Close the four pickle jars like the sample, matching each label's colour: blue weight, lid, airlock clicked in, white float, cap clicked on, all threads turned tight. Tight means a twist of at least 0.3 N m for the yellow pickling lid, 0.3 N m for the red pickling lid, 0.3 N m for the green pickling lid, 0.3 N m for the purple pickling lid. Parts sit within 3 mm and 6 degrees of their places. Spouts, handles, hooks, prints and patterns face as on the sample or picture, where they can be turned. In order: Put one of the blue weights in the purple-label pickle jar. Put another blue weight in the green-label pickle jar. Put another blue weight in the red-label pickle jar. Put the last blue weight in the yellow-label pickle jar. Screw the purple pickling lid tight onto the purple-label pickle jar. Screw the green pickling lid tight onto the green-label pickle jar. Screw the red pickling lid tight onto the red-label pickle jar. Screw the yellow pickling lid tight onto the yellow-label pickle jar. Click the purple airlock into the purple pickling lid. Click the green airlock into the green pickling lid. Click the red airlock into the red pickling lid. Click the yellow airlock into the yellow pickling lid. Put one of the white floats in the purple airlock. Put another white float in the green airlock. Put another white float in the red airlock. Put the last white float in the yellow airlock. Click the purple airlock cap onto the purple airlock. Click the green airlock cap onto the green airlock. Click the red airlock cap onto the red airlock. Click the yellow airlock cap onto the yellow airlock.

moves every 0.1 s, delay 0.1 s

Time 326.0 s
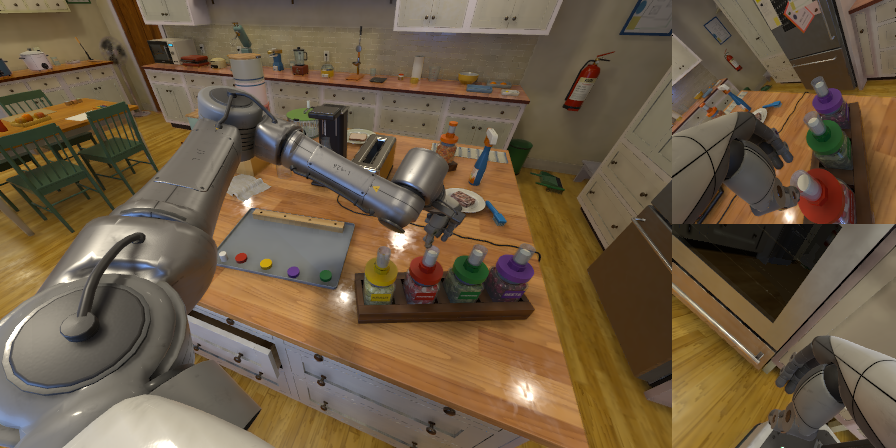C540 R555784168500600500478500402030t515528634i525574635m506574635r489574631e568650187 L558608365500600501423500436032t515473635i526426635m507425635r489457571e452542364 E535540

L492493515500499500500
hold
hold
hold
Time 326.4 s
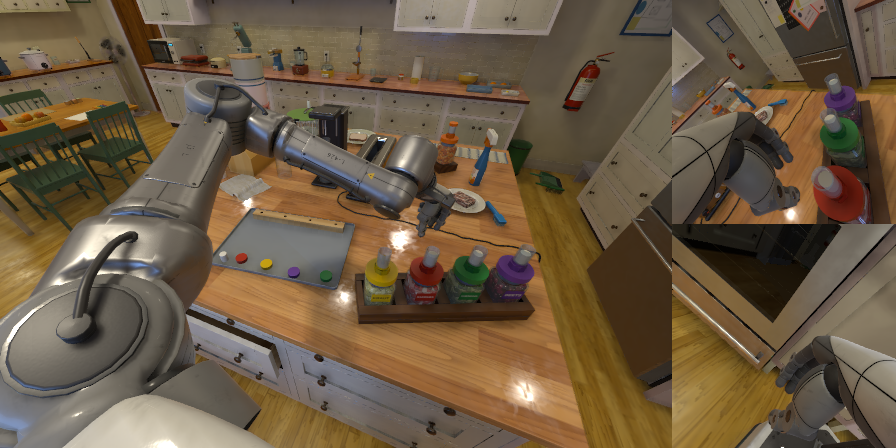C540 R555784167500600500478500403030t515528634i525574635m506574635r489574631e568650188 L556606371500600500424500436031t515473635i526426635m507425635r489457571e449538364 E535540

hold
hold
hold
L499500498
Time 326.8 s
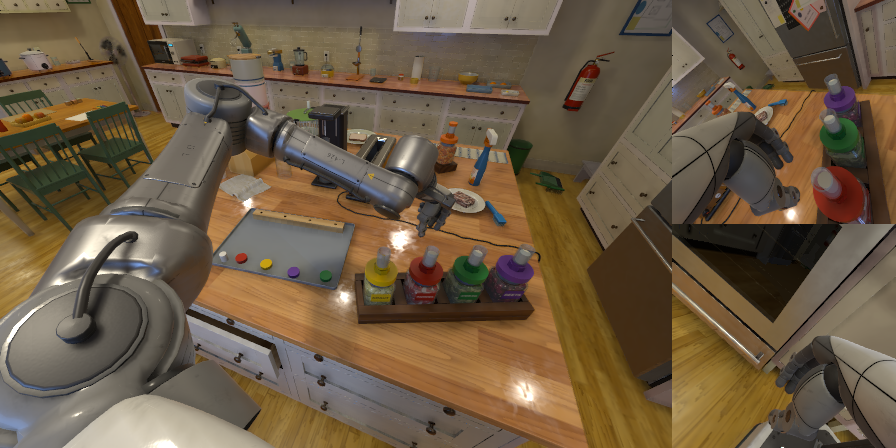C540 R555784167500600500478500402030t515528634i525574635m506574635r489574631e568650188 L556606371500600500424500436031t515473635i526426635m507425635r489457571e449539364 E535540

hold
hold
hold
B500502503
B500506512
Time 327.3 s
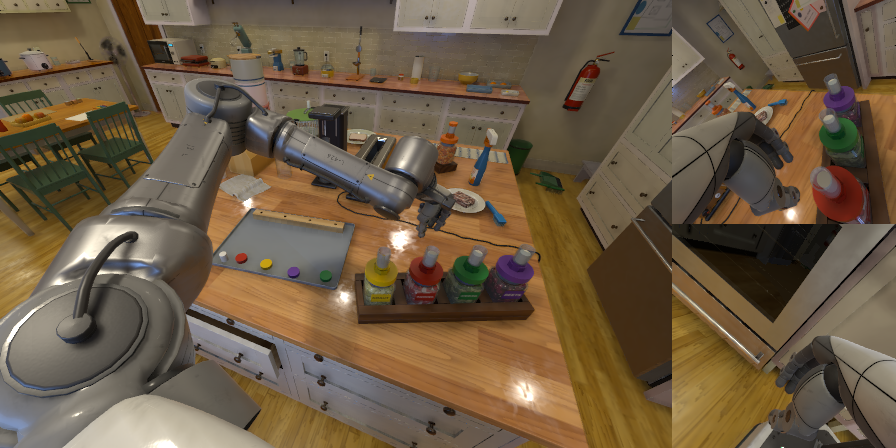C540 R555784167500600500478500403030t515528634i525574635m506574635r489574631e568650188 L556606370500600500424500436031t515473635i526426635m507425635r489457571e449539364 E535540

B501513526
B501520540
B501527552
B501532563
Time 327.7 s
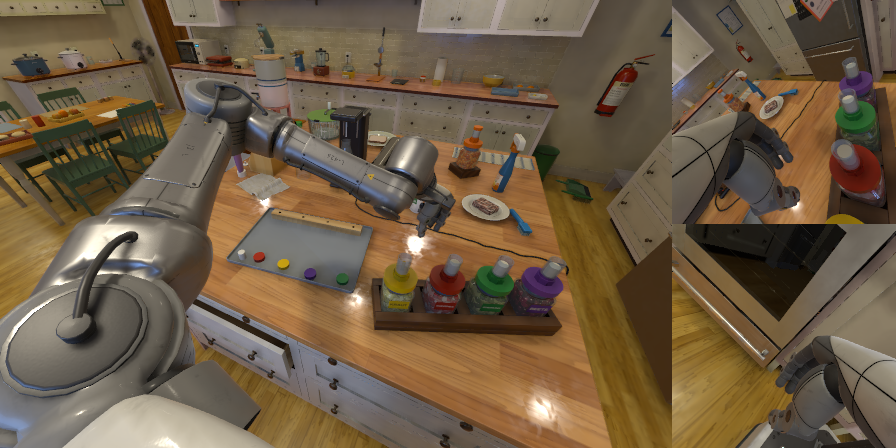C540 R554784168499600501478501402030t515528634i525574635m506574635r489574631e567650186 L555606371499600501424500436031t515473635i526426635m507425635r489457571e451539364 E535540

B501536571
L498498499 B500539577
B500540579
B500540580
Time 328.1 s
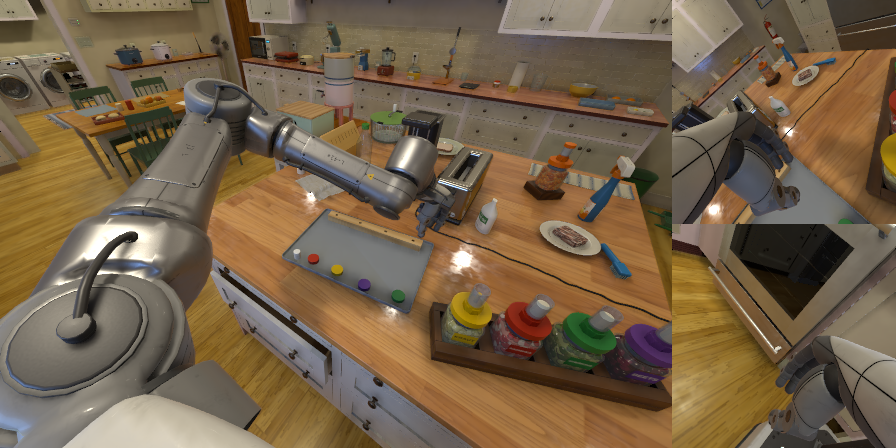C540 R555784167500600500478500402030t515528634i525574635m506574635r489574631e568650184 L555606370500600500424500436031t515473635i526426635m507425635r489457571e454539363 E535540

B501538576
B501536571
B501532564
B500527554
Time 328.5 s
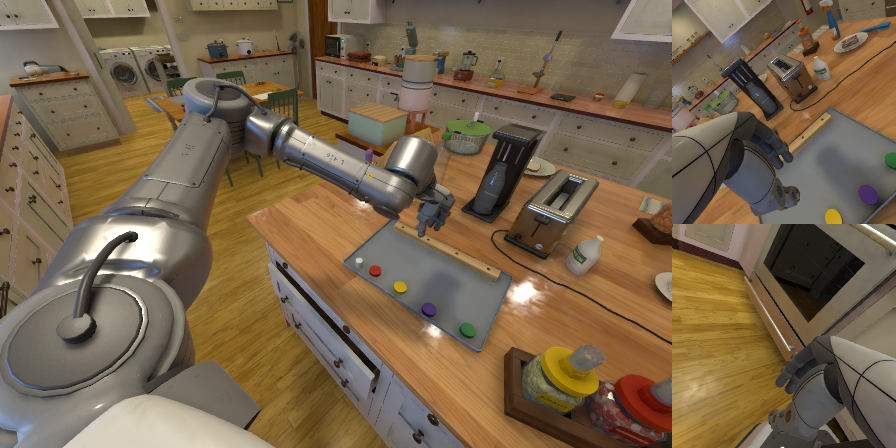C540 R555784167500600500478500403030t515528634i525574635m506574635r489574631e569650184 L556606370500600500424500436031t515473635i526426635m507425635r489457571e453538363 E535540

B500521542
B501514528
B501507513
hold
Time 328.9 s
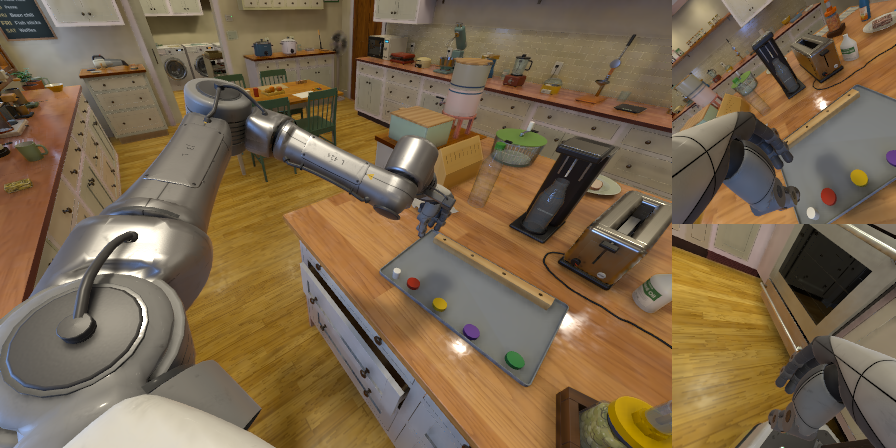C540 R556784167500600500478500403030t515528634i525574635m506574635r489574631e569650187 L556606370500600500423500436031t515473635i526426635m507425635r489457571e451539363 E535540

hold
hold
L498499499
hold
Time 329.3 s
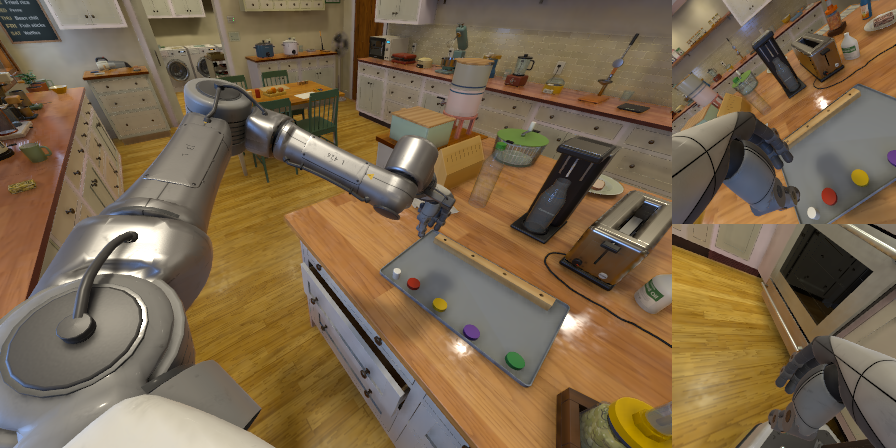C540 R555784168500600500478500403030t515528634i525574635m506574635r489574631e567650188 L556606371500600500424500436031t515473635i526426635m507425635r489457571e448539364 E535540

hold
hold
hold
hold
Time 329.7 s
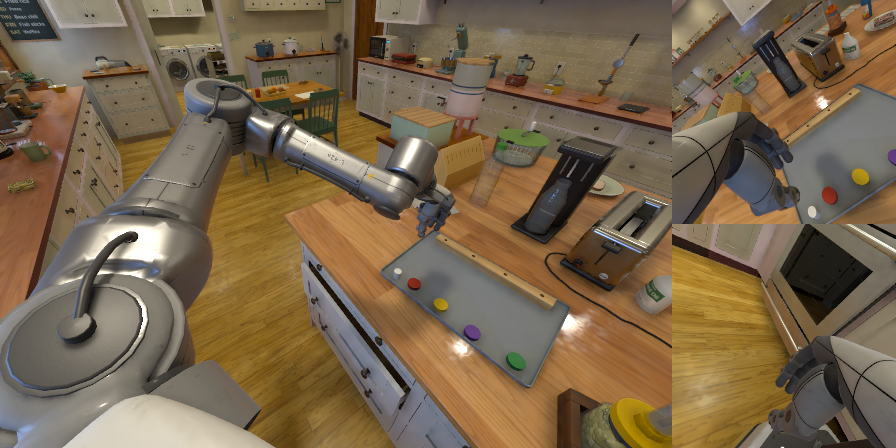C540 R555784167500600500478500403030t515528634i525574635m506574635r489574631e568650188 L556606371500600500424500436031t515473635i526426635m507425635r489457571e449539364 E535540

hold
L494522509500499500500
L490546518500498500500
L487560523500498500500
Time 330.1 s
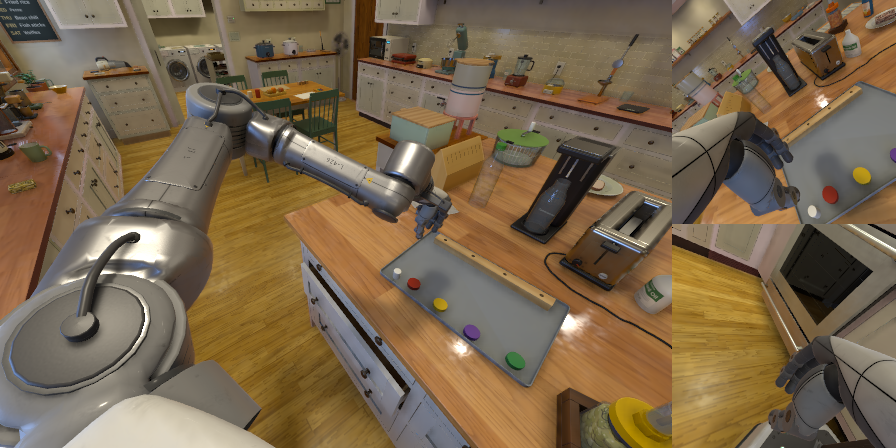C540 R555784168500600501478500402030t515528634i525574635m506574635r489574631e568650188 L555612373500600500424500435031t515473635i526426635m507425635r489457571e448540364 E535540

L488558523500498499500e496535501
L488552520500498499500
L490543516500498500500
L492532512
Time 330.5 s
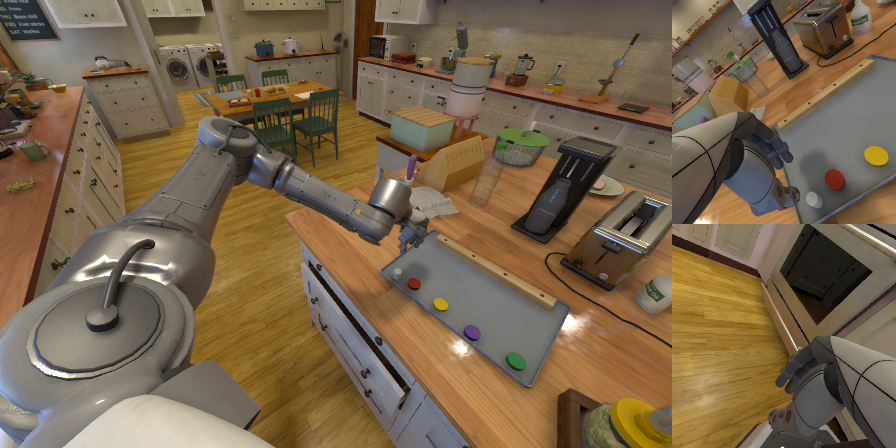C540 R555784167500600500478500403030t515528634i525574635m506574635r489574631e568650188 L550634382500600500426500433031t515473635i526426635m507425635r489457571e446554364 E535540

L495522508
L498512504
L499504500
hold
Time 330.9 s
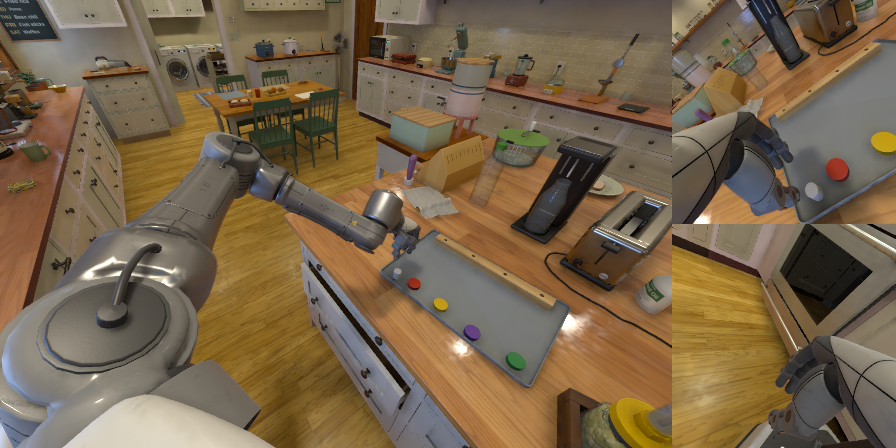C540 R555784167500600500478500403030t515528634i525574635m506574635r489574631e568650188 L548643385499600500426499432031t515473635i526426635m507425635r489457571e446561364 E535540

hold
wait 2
L500499500
hold
hold
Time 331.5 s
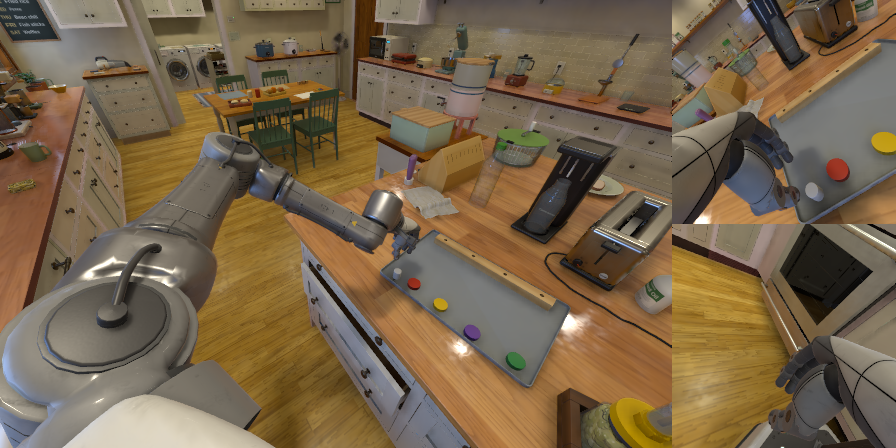C540 R555784167500600500478500403030t515528634i525574635m506574635r489574631e568650188 L548643385500600500426500432031t515473635i526426635m507425635r489457571e446562364 E535540

L500498499
hold
L500500499
L499507499
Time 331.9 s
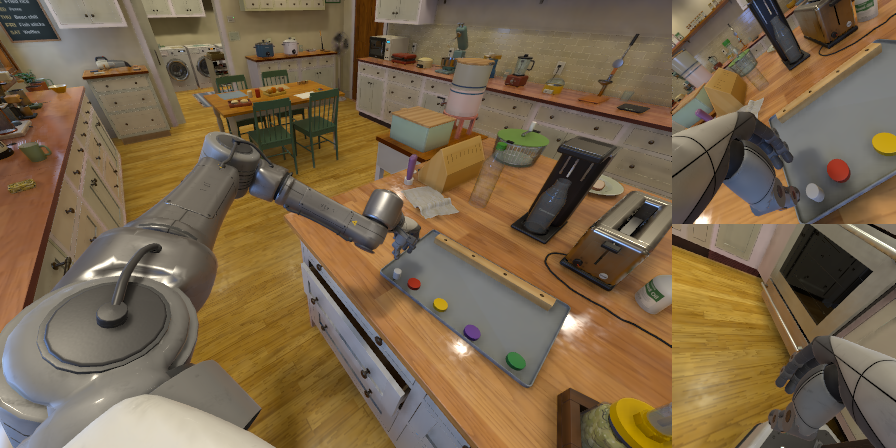C540 R555784167500600500478500403030t515528634i525574635m506574635r489574631e568650188 L549643385500600500426500432031t515473635i526426635m507425635r489457571e446561364 E535540

L499516498
L499526498501500499500
L499533498e505524497
L499534499
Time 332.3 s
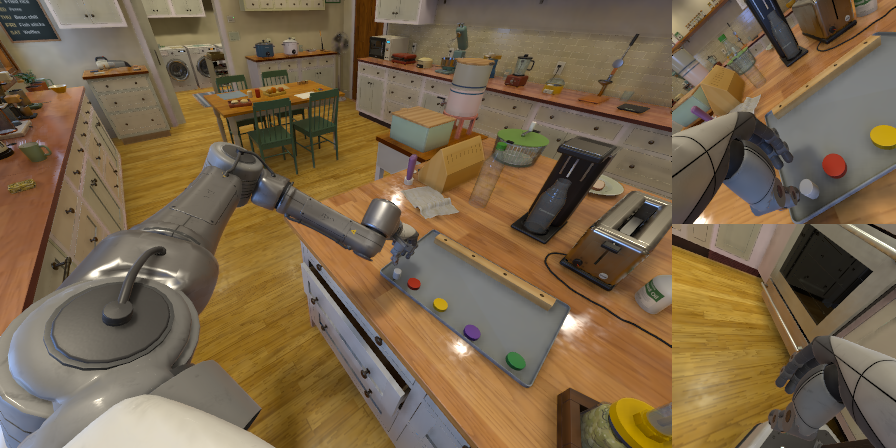C540 R555784167500600500478500402030t515528634i525574635m506574635r489574631e568650188 L548651385500600500426500432031t515473635i526426635m507425635r489457571e446566363 E535540

L499531499
L499524498
L499516498
L500507499
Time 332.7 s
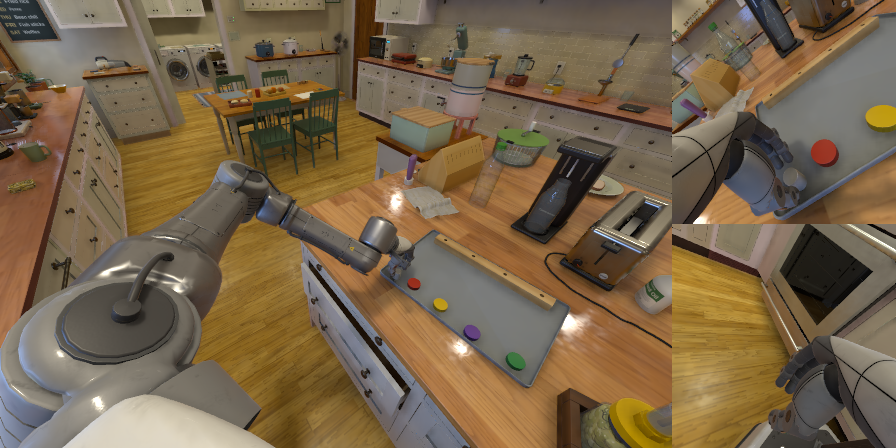C540 R555784167500600500478500403030t515528634i525574635m506574635r489574631e568650188 L548662385500600500426500432031t515473635i526426635m507425635r489457571e448575362 E535540

hold
L500499499
hold
Lt501497500i500502500m500502500
Lt501493500i500505500m500505500
Li500505500m500505500
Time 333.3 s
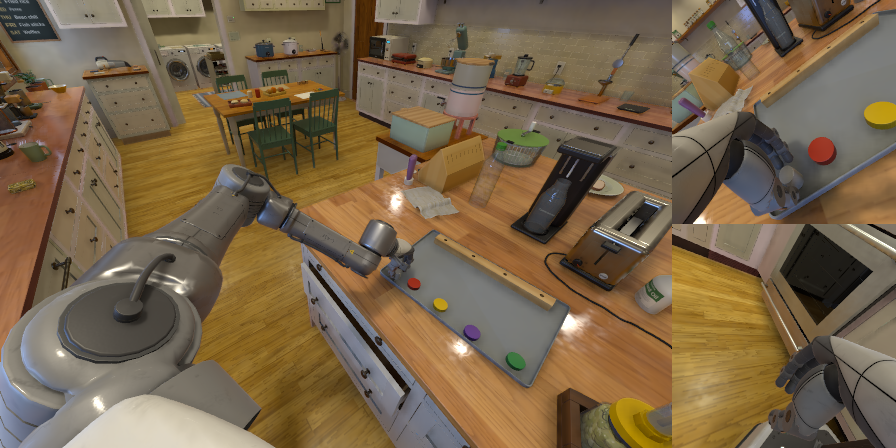C540 R555784167500600500478500403030t515528634i525574635m506574635r489574631e568650188 L548664385500600501426501432031t515473635i526426635m507426635r489457571e448577361 E535540

Lt501494500i500505500m500505500
Lt501495500i500505500m500505500
Lt500499500i500505500m500501500
Lt501495498i499502499m500502499
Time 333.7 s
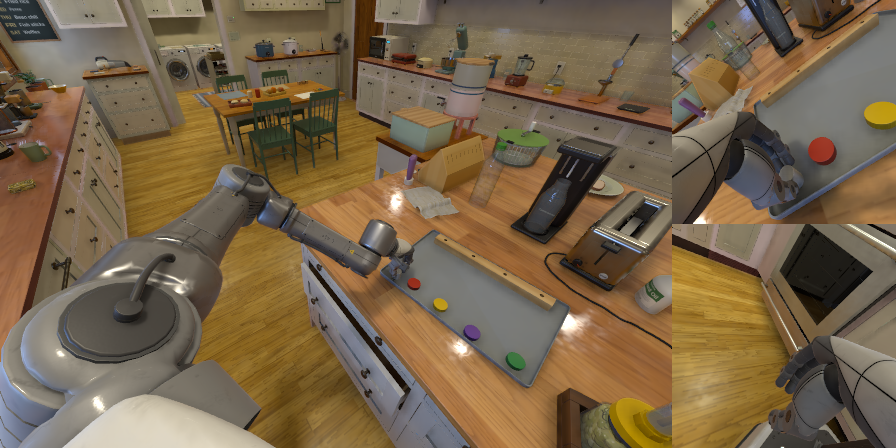C540 R555784167500600500478500402030t515528634i525574635m506574635r489574631e568650188 L548664385500600501426501432019t516467635i526432636m507431636r489457571e448577361 E535540

Lt501487496i499504498m499505497r500500498
Lt502481494i499506498m499508497r500500497
Lt501486496i499506498m500507497r500500497
L499498499t501487496r500500497
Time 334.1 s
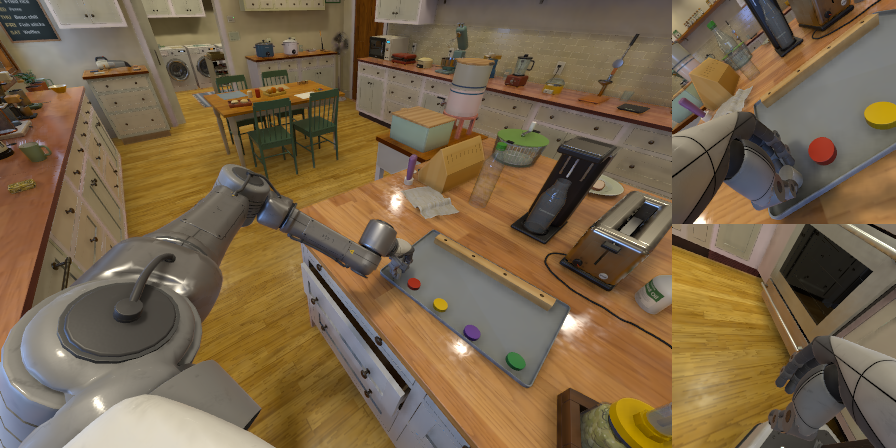C540 R555784167500600500478500403030t515528634i525574635m506574635r489574631e568650188 L548664385500600501426501432016t516465634i526433635m506432635r489457570e448577361 E535540

L499490499t501488496r500500497
L500479499t501487496r500500497
L500465497500499500500t501487496r500500497e496474505
L498456494t501486496r500499497e496467506
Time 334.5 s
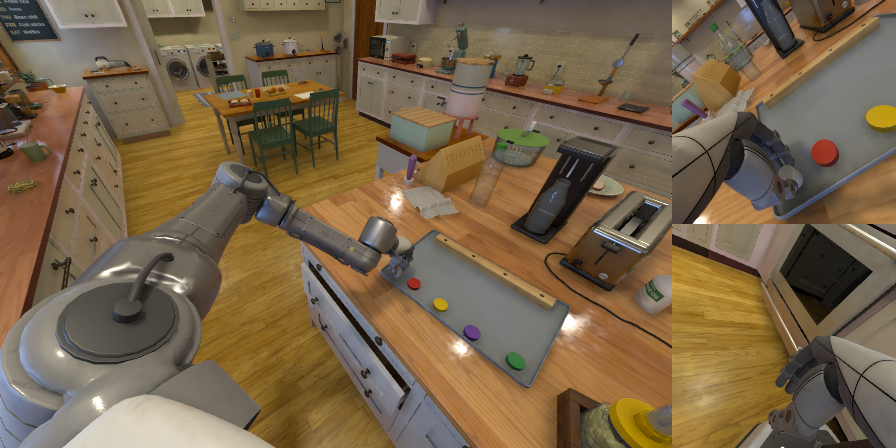C540 R555784167500600500478500402030t515528634i525574635m506574635r489574631e568650188 L548660385500600501426501432016t516465634i526433635m507432635r489457566e447575362 E535540

L496450489500498500500t501485495i499507498m499507497r500499497
L494449484500498500500t501483495m499508497r500499497
L493448481500498501500t501482494i498508498m499509497r500499498
L493448479499497501500t501482494e492466500
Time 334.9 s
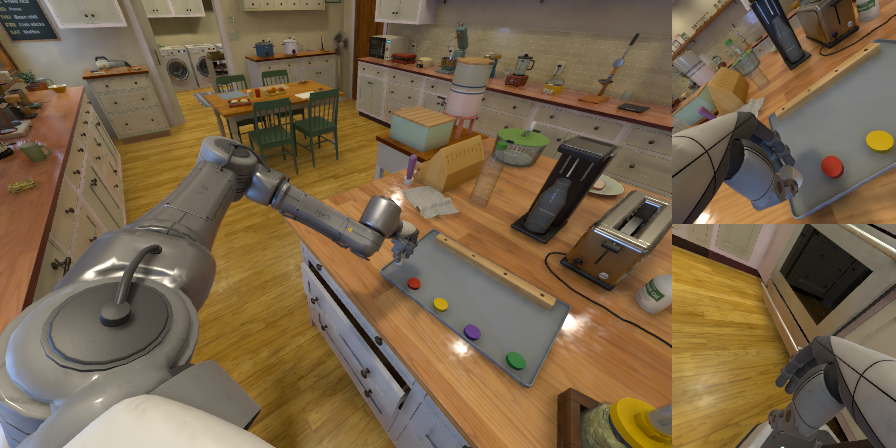C540 R555784167500600500478500402030t515528634i525574635m506574635r489574631e569650187 L547641381501600501428501430016t516464634i526433635m506432635r489456562e443562364 E535540

L493448478t501482494i498509497r500498499e493465499
L493448478500498500500t501482494m500509496e493466498
L492449479500497501500t501483494
L492449478t501482494
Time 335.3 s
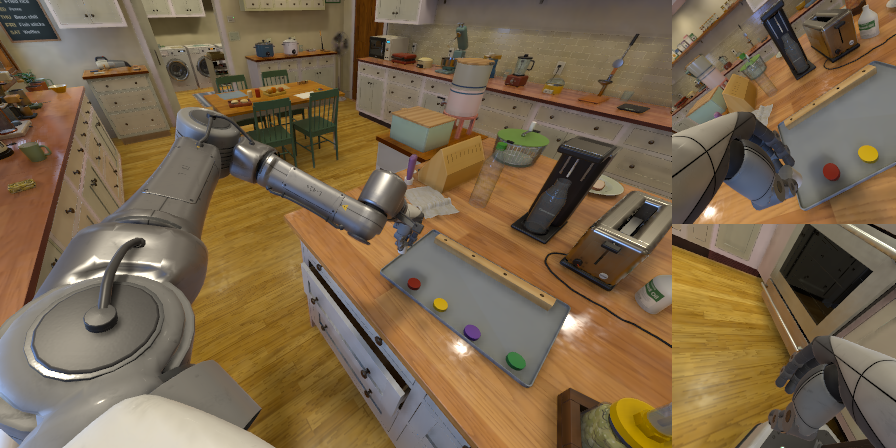C540 R555784167500600500478500403030t515528634i525574635m506574635r489574631e568650188 L544621373501600501431501428016t516464634i525433635m506432635r489454560e439548363 E535540

L493449478499498501500t501482494
L493452480500498500500t500482494
L496468486500498500500t500482494
L498487494t500482494
